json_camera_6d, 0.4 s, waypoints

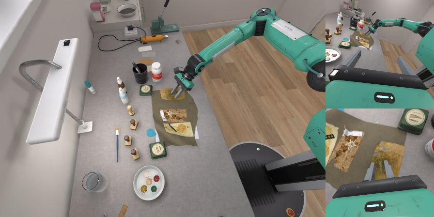R 71 -84 855, -47 68 56, -52 -73 45, 27. L 180 311 391, 7 -75 66, 97 -10 -22, 110. Camera 706, -3 -52 -85
{"right": {"position": [0.071, -0.084, 0.855], "rotation": [-0.716, 0.079, -0.694, -0.515, -0.730, 0.448], "gripper": 0.027}, "left": {"position": [0.180, 0.311, 0.391], "rotation": [-0.234, -0.654, -0.719, 0.970, -0.105, -0.220], "gripper": 0.110}}

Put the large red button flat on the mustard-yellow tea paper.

{"right": {"position": [0.073, -0.077, 0.851], "rotation": [-0.720, 0.074, -0.690, -0.508, -0.734, 0.451], "gripper": 0.027}, "left": {"position": [0.180, 0.311, 0.391], "rotation": [-0.233, -0.654, -0.720, 0.970, -0.104, -0.219], "gripper": 0.110}}
